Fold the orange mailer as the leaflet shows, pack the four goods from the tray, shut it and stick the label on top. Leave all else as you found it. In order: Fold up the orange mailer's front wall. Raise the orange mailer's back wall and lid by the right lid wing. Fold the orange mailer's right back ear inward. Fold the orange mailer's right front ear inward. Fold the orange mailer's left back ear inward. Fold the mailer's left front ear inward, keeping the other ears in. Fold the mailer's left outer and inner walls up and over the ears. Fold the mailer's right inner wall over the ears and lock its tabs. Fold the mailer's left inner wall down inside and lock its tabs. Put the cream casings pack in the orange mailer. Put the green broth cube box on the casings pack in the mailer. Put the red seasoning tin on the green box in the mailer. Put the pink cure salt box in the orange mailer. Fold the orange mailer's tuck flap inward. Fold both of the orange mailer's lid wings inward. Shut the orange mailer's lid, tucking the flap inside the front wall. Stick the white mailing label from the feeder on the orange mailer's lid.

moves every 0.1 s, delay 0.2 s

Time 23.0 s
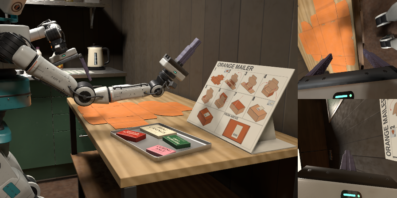C511 R550502566567426504562559552000e433555541 L410557611535593513414537466128e361486672

R497511540484493507500
R495513540484492506500
R493514538483492506500
R491517535483493506500
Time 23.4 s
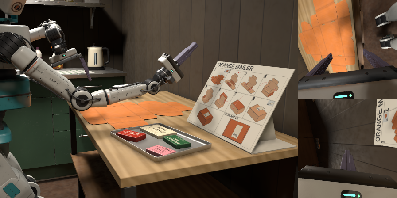C511 R549506584572437529551576541000e431559537 L410557611535593513414537466128e361486672

R490517535483493506500
R488519533483492506500
R486519531484492506500
R485521529484492506500
